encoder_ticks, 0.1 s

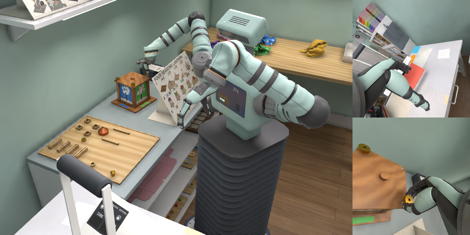R joints 70 141 -106 119 -138 75 -90, 126 -668 186, -1 0 -100, -27 -96 0, 17, tips 11 24 104, 19 53 105, 5 55 105. L joints 114 80 -65 97 131 -113 81, 470 260 512, 0 0 -100, -100 0 0, 81, tips 13 10 103, 18 -89 104, 3 -90 105. Torso joints 308. Base. Camera 952 886 1036, -46 -69 -55, -83 55 0
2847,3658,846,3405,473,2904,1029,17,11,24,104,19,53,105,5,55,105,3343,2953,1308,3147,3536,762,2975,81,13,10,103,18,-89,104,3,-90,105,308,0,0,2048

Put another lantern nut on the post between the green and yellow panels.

2847,3655,838,3405,468,2897,1038,2,12,36,101,19,48,104,5,49,103,3343,2953,1308,3147,3536,762,2975,81,13,10,103,18,-89,104,3,-90,105,308,0,0,2048
